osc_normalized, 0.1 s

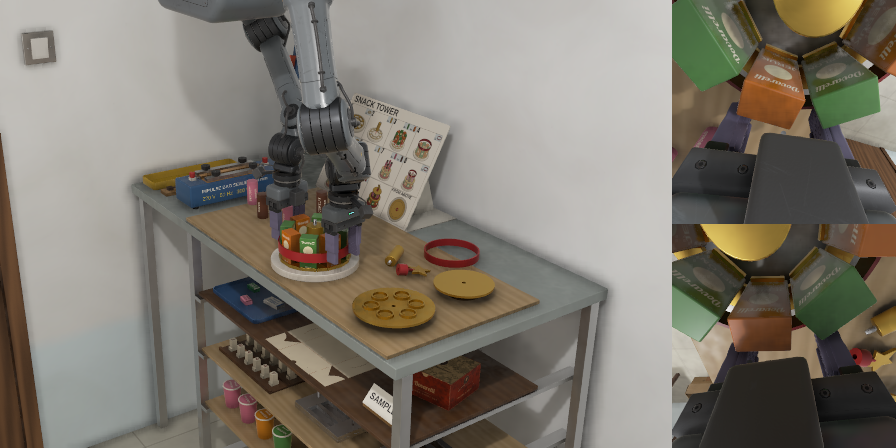R 208 -156 67, 0 -1 -100, 98 17 0, 60. L 174 31 68, 0 0 -100, -98 -17 0, 60. Base. Camera -911 -1728 935, 53 76 -38, 82 -57 1

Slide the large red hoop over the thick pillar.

[0.000, 0.001, -0.024, 0.000, 0.000, 0.000, -0.27, 0.000, 0.001, -0.026, 0.000, 0.000, 0.000, -0.28, 0.000, 0.000, 0.000]
